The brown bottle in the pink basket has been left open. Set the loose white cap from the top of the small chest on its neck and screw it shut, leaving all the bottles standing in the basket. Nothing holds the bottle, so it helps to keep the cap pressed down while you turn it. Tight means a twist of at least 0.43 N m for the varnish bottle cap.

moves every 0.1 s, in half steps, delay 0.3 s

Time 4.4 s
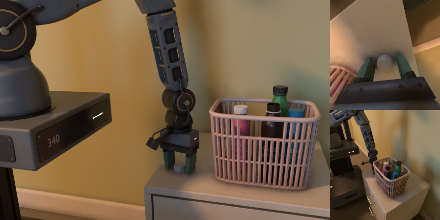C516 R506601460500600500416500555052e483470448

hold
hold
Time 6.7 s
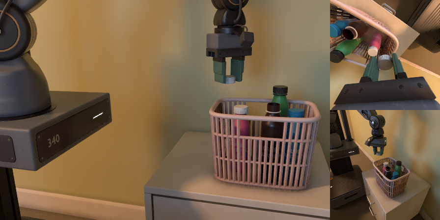C516 R539537446499600500408499460035e469443429

R559512489500480498500
R532508495500488498500
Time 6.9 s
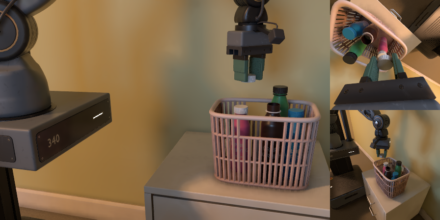C516 R548536443499600500412499452035e476450428

hold
hold
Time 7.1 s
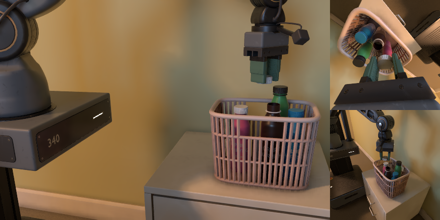C516 R559538441499600500419499441035e482456427

hold
R502520502
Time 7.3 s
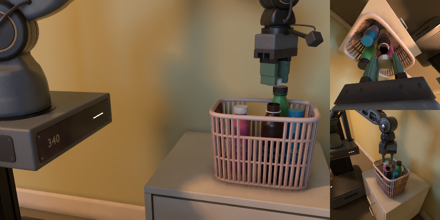C516 R563539440500600500423500437035e484460427

R504538504
R504548504500502502500
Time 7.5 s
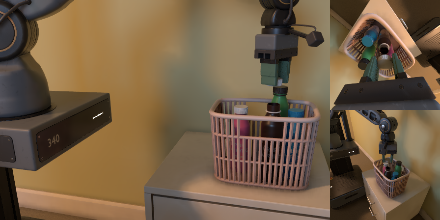C516 R563539440500600500423500436035e484460427

R500540502
R500532500500500500500
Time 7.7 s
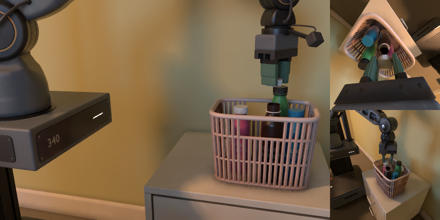C516 R563539440500600500423500436035e484460427

R500524500
R500516500
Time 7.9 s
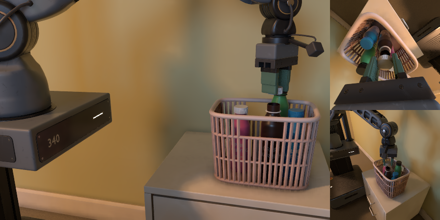C516 R563545441500600500422499437035e486463428

R500512500
R500512500
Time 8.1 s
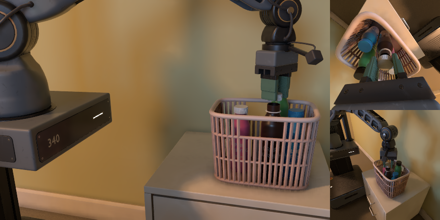C516 R563548441500600500422499437035e487465428

R500516500
R498516500
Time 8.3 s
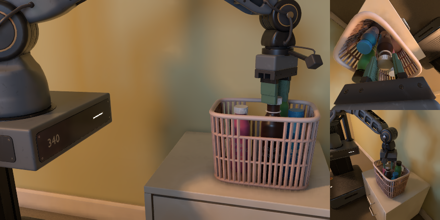C516 R563550441499600500422499437035e487465428

R498514500
hold
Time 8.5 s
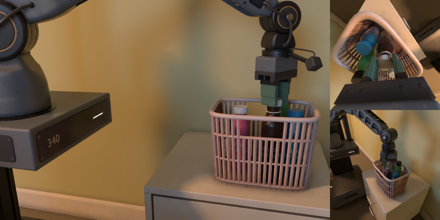C516 R563551441500600500422499437035e488466428

R498512498
hold
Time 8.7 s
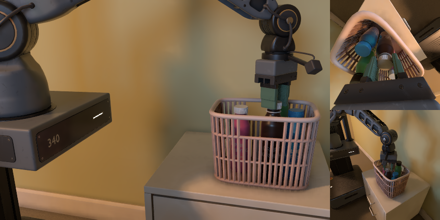C516 R563553441500600500422500437035e488467428

hold
R498512500500546502500
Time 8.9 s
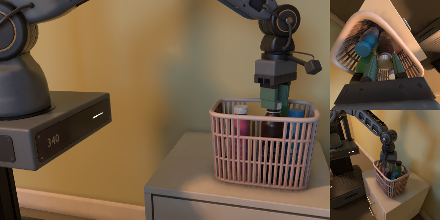C516 R563553441500600500422500437035e488467428

R496512500498592502500
R496514500498614500500
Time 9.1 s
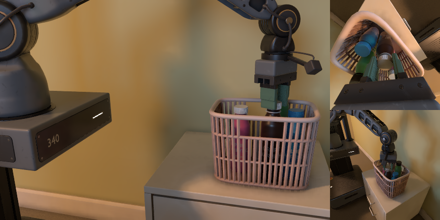C516 R563553441500600500422500437035e488466428

R496514500498618500500
R496514500500616502500
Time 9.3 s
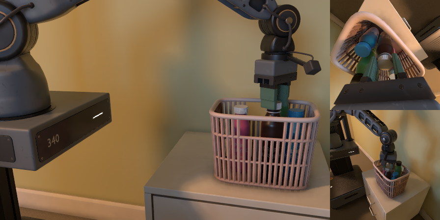C516 R563553441500600500416500446035e488467428

R496514500500616502500
R496514500498616500500
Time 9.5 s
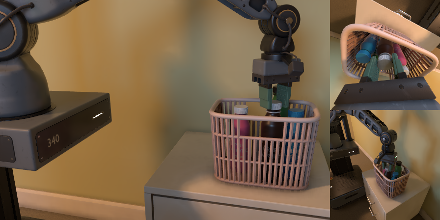C516 R563553441500600500401500483035e488466428

R496514500498616500500
R496514500500616502500
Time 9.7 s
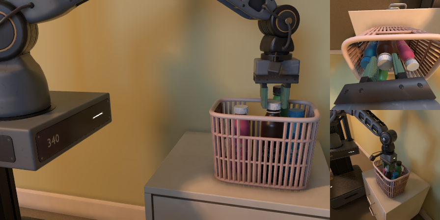C516 R563553441500600500403500525035e488466428

R496514500500618502500
R498514502498618500500
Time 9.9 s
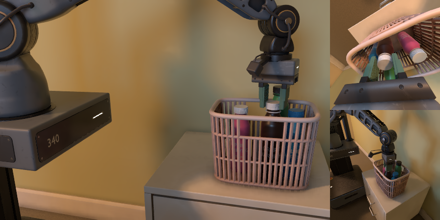C516 R563553441500600500421500562035e488466428

R498514502498616500500
R498514502498616502500
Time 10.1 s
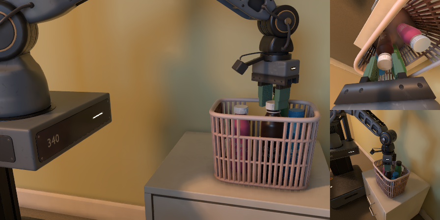C516 R563553441500600500452500588035e488466428

R498514500500616502500
R498514502498618500500
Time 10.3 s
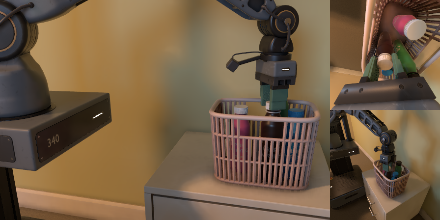C516 R562553441500600500492500600035e488466428

R498514500498618500500
R500514500498618502500
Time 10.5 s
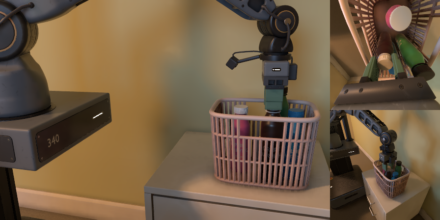C516 R563553441500600500533500594035e488466428

R500514500500618502500
R500514500498616500500
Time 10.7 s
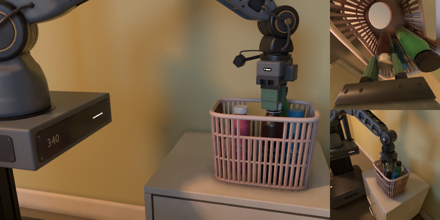C516 R563553441500600500568500573035e488466428

R498514500498610500500
R500506500500570500500
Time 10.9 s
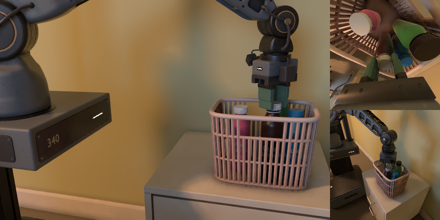C516 R563553441500600500587500548035e488467428

R500498498500528500500
R497494494
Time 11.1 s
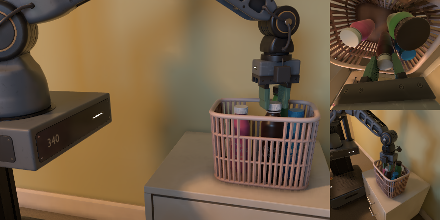C516 R563553441500600500600500509035e488467428

R497492486
R496492482
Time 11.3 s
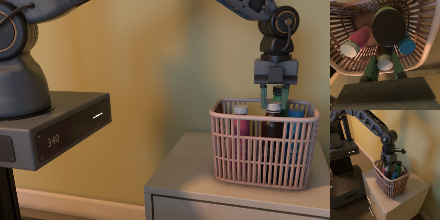C516 R563554441500600500595500470035e488467428

R495498484
R495504492
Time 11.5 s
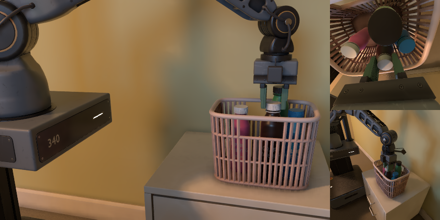C516 R563553441500600500595500468035e488466428

R500506498500500500512
R500506500
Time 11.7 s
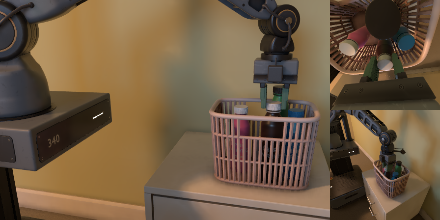C516 R562553439500600500595500468035e487465427

hold
hold
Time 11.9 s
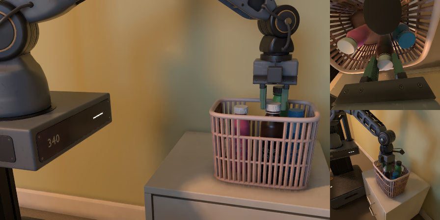C516 R562553438500600500595500468035e487465427

R500496500
R500482498
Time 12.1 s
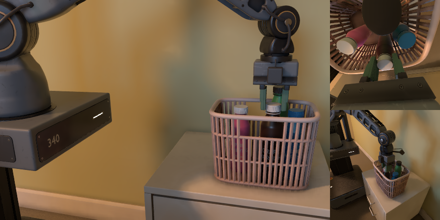C516 R562554438500600500595500468040e487465427

R500466498
R500472498
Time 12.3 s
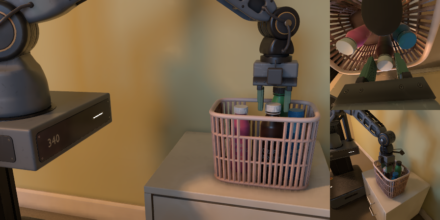C516 R562554438500600500595500468047e488465427

R500490500
hold
